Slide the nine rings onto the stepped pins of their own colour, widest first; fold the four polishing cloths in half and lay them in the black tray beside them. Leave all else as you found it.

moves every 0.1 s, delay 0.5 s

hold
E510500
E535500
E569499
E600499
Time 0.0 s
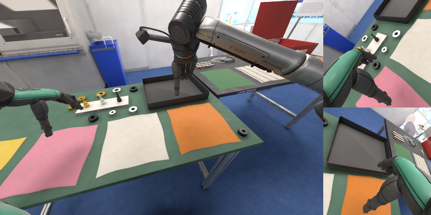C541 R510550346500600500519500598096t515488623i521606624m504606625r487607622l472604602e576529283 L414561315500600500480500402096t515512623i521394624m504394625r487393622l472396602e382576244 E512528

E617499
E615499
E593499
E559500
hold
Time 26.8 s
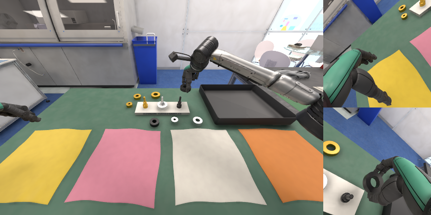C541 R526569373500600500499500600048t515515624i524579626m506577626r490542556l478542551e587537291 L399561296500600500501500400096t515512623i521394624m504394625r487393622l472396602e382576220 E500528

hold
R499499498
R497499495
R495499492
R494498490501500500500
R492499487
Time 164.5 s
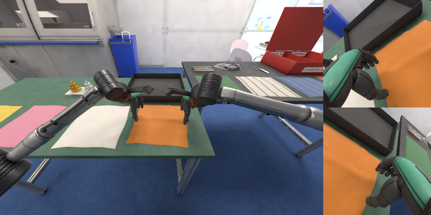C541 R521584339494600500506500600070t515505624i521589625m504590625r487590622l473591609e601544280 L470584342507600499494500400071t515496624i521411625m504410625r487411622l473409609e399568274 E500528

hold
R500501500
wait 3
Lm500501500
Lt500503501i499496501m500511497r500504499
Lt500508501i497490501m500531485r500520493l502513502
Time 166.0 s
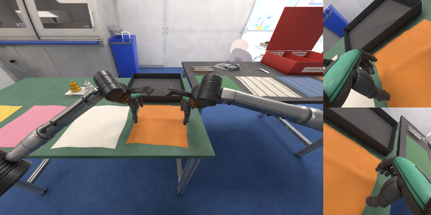C541 R521584338494600500506501600070t515505624i521589625m504590625r487590622l473591609e601544280 L470584342507600499494499400067t515508624i517400626m505452594r489452597l478449602e399568274 E500528

Ll501500498
Rt500499500i499501500m500497500 Lr500500499l500499498
Rt500495501i498506501m500482495r500491499l500498501
Rt500489500i496512500m501463478r501469487l503476501
Rt500486499i495512499m501460460r502454464l506452485
Rt500488498i496510497m501473457r503461452l506452461
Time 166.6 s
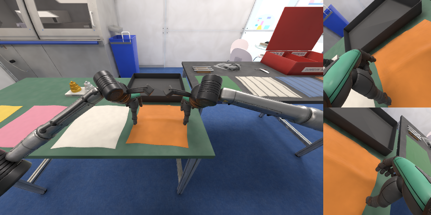C541 R521584338494600500506501600070t515505624i521589625m504590625r487590622l473591609e601544280 L470584342507600499494499400070t515512623i515399625m506457574r490460566l479462561e399568274 E500528

Ri498505498m501489475r502481459l503473452
Rm501498492l500495468
Rm501499495l499503487
Rr500500497l500501496
Rm500500496l500501497
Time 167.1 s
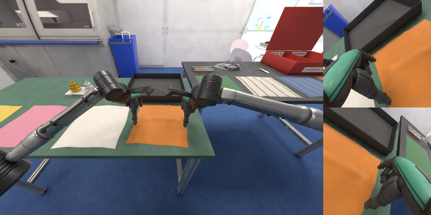C541 R521584338494600500506501600069t515490624i516603625m505546588r489544589l478544595e601544280 L470584342507600499494499400070t515512623i515399625m506457574r490460566l479461560e399568274 E500528

Rl501500498
hold
hold
hold
hold
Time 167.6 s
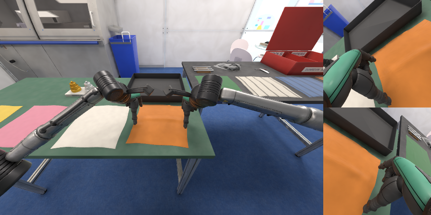C541 R521584338494600500506501600070t515488623i515603625m506544574r490540566l478539560e601544280 L470584342507600499494499400070t515512623i515399625m506457574r490460566l479461560e399568274 E500528

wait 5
R500500500t500508502i499497501 L500500500t500492501i500502500
R500501500t500514502i499491501 L500501500t500486501i500508500
R499502499t500516501i499488500 L500502499t500484501i500510500
R499503499501500500500t500512500i500490500 L499503499t500486500
R499504499t500509499i500491499 L499504498t500486500i500508499
R500504499t500511500i500489500 L500504498501500500500t500486500i500511500
R500504499t500514500i500489500 L500504499t500487500i500512500
R500504499t500512500i500488500 L500504499t500490500i500512500
R499504499t500505500i500497500 L500505499t500501500i500502500
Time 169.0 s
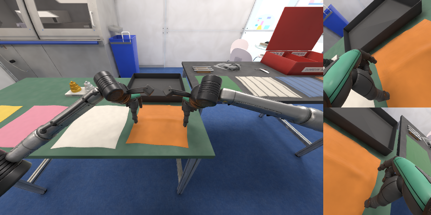C541 R521585338494600500506500600050t515502625i515592626m506544574r490540566l479539560e601545280 L470585342507600499493499400050t515498624i515409626m506457574r490460566l479461560e399568273 E500528

R499504499t501503499i501494499m500500499r500500499l500500499 L500505499t500494499i500508499m500500498r500500499l500500498
R500504499501501499500t500498500i500497500m500499500r500501500 L500505499t500499500i500504500m500499500r500500501l500500499
R500504499t500503500i500495500m500499500 L500504499501500500500t500497500i500505500m500500501
R500505499t500503500i500497500m500500501 L500504499t500496500i500505500m500500501r500500501
R500505500t501513498i502488498m500500498r500500498l500500498 L499504500t501487497i501513497m500500497r500500497l501500498
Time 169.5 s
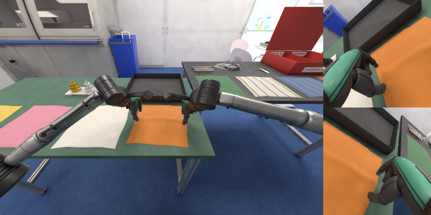C541 R521587338494600501506500600026t515519624i515576625m506544574r490540566l479539560e601546280 L470587342507600500493500400024t515480624i515424625m506457574r490460566l479461560e398569272 E500528

R500504500t500499500i500499500m500501500r500499500l500500501 L499505500t500499500i500502500m500500499r500500499l501500500
R500504500t500506499i500493499m500500499r500500499l501500500 L500505500t500504501i500496501m500500501l500500501
R500504500t499496501i499506501m500500501r500500501l500500501 L500505500m500500502
R500504500m500500501 L500504500r500500501l500500501
R500503500 L500504499
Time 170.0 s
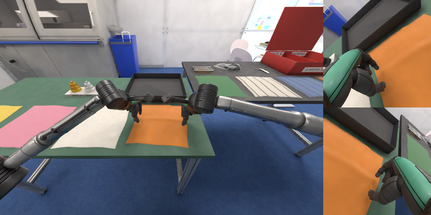C541 R521590338494600502507499600021t515522624i515571625m506543574r490541566l479539559e601547280 L470590341507600501493501400018t515476624i515430625m506457574r490460566l478461559e398570271 E500528

R500503499 L500503499e498498500
R500502499t500499500 L500502500
R500501500
hold
hold
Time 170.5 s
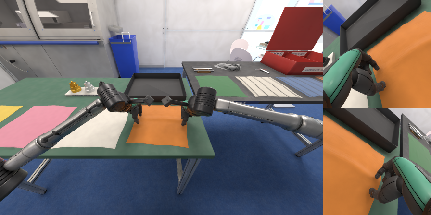C541 R521592338494600502507499600019t515523624i515571625m506543574r490540566l479539559e601547279 L470593341507600501494501400020t515478625i516429626m506457574r490460566l479461560e398571270 E500528

hold
R500501499 L500501500
R500503500 L501503500
R500504500 L501504499
R500504500 L500504499i499500500
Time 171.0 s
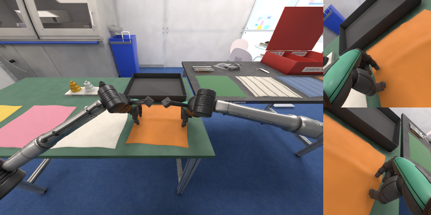C541 R521593338494600502507499600020t515523624i515571625m506543574r490540566l478539559e601548279 L470594341507600501494501400020t515478625i516429626m506457574r490460566l479461560e397571270 E500528

R500505500 L500505500
hold
hold
Li500501499
Rt501499501
hold
